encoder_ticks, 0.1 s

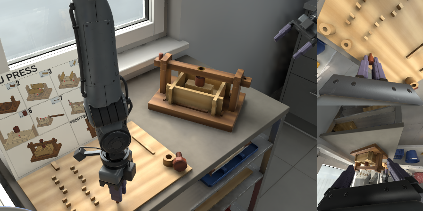R joints -14 46 -12 97 -60 3 -19, 309 -234 199, 14 74 -66, -95 -9 -29, 94. L joints 30 73 -123 82 2 -7 -37, 80 550 53, 0 0 -100, 70 -72 0, 16. Torso joints 697. Base. Camera -453 725 756, 70 -38 -60, -47 -88 2
1884,2574,1910,3154,1365,2080,1831,94,2394,2878,648,2987,2067,1968,1629,16,697,0,0,2048

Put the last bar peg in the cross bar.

1884,2574,1910,3154,1366,2080,1831,94,2408,2909,651,3024,2053,1959,1613,0,697,0,0,2048
